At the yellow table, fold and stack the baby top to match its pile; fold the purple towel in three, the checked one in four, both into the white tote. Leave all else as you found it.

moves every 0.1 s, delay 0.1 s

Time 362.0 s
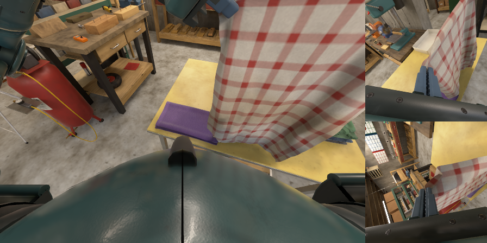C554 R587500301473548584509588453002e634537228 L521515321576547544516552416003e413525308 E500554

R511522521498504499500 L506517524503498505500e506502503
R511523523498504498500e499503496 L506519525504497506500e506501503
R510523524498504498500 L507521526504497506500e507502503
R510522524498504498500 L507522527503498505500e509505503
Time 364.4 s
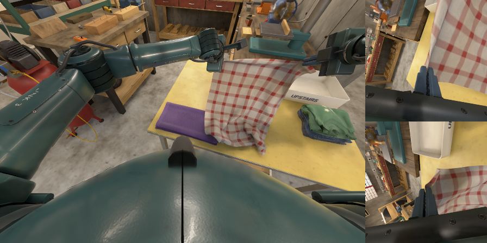C554 R609561360505564577500577436002e634536248 L542571382543558569494579439003e448541314 E500554

R503507505 L500506505501499501500
hold
L498500502
hold
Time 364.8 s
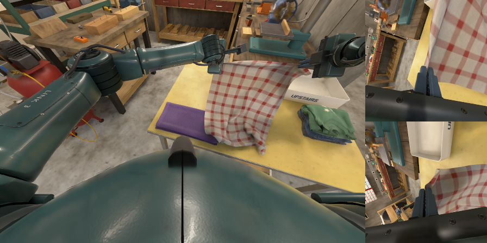C554 R610564363506564576499577436002e633536251 L543574384542557571493580440003e451542314 E500554

hold
hold
hold
hold
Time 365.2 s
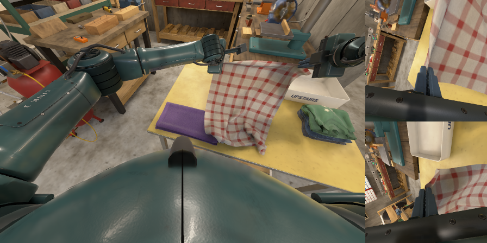C554 R610564363506564576499577436002e633536251 L543574384542557571493580440003e451542314 E500554

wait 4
R500495497 L498495499499499499500
R499488494500499500500 L498487496499500498500
R498478489501498501500 L497477492498500497500
R497471485501497502500 L496469488497501496500
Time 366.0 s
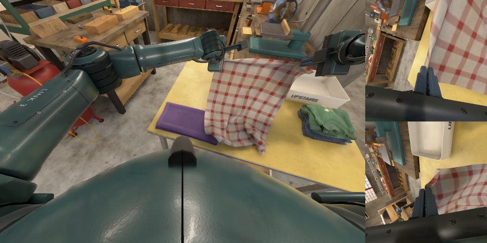C554 R609559361504564577500577436002e634536248 L542568382544557569494579439003e449540314 E500554

R497467482501497503500 L496465486497501495500
R497466481502496503500 L495465485497501495500
R497467480502496503500 L496466483497501495500
R496468479501496503500 L496466482497501495500
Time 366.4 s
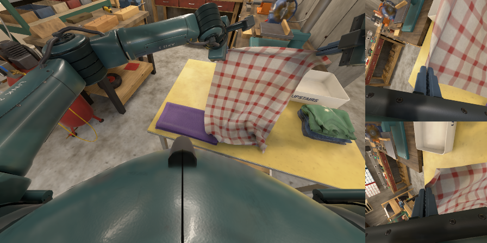C554 R608545352497562579499579438002e634535242 L541554375550557566498576435003e443534314 E500554

R497469478501497503500 L495468482497501495500
R497469477502497503500 L495469481497501495500
R496471477502496503500 L495471481497501494500
R496472476501496503500 L496471480497501494500
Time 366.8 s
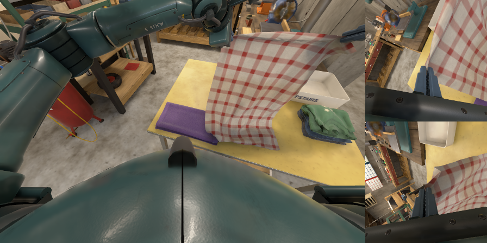C554 R606533344491559580499580440002e635535237 L540542367555556562501574433003e439530314 E500554

R497472476501496503500 L495472479497501495500
R497471474502496503500e501504493 L495472478497501495500
R497471473502496503500 L496473477496501495500
R497471472502496503500 L496473476496501495500
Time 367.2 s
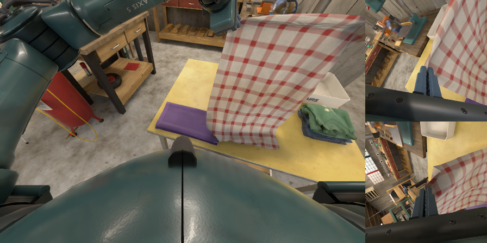C554 R604520333484557581498581442002e634535233 L539529357561554558505571430003e435526313 E500554

R497471471501497503500 L495473474497501495500
R497473470501497503500 L495476474497501494500
R497474469502496503500 L495477473496501494500
R497476469502496503500 L495479472496501495500
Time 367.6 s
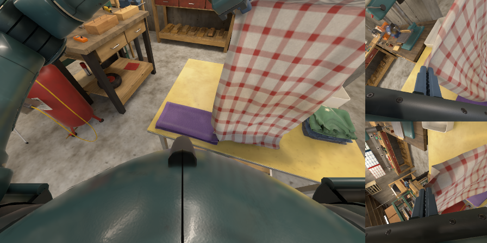C554 R603509320477554581498583444002e634536230 L537518345567551554508567426003e432522312 E500554

R497479468502496503500 L495482471497501495500e491490497
R497482467502496503500e499505496 L495484471497501495500e493494498
R497485466501497503500 L495487469496501495500e493495498
R498488465501497503500 L495490469496501495500e493494497
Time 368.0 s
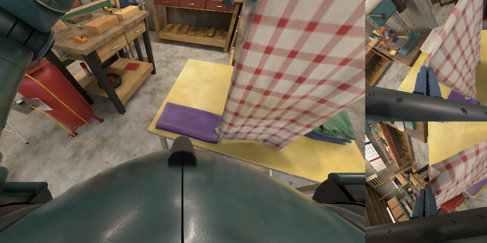C554 R601501306470551581497584446002e634538227 L536511332573548549510563423003e429520311 E500554

R498490464502496503500 L495491468497501495500
R498491464502496503500 L495494468497501495500
R499494472501497502500 L496496476497500496500
R500496482 L497498485498500497500
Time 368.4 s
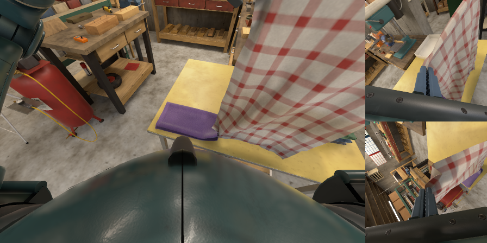C554 R599497290464547580496585448002e633542223 L535508317577544545513559420003e426518310 E500554

R501498490500499501500 L498499493
hold
L498500501499499500500
hold
